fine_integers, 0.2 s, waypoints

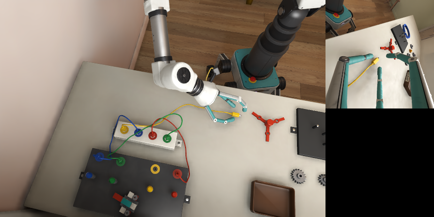R 429 -364 816, 23 76 -61, 92 4 40, 47, tips 0 -30 200, 26 15 200, -26 15 200. Base. Camera 690 -656 1556, -38 3 -93, 11 99 -1
42926,-36427,81600,-15966,-20043,-11738,4711,0,-3003,19971,2601,1494,19967,-2596,1471,19982,0,0,0

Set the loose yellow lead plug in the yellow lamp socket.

42930,-36446,81635,-15915,-20105,-11662,4721,0,-2982,19967,2677,1568,19976,-2609,1471,19979,6,7,1
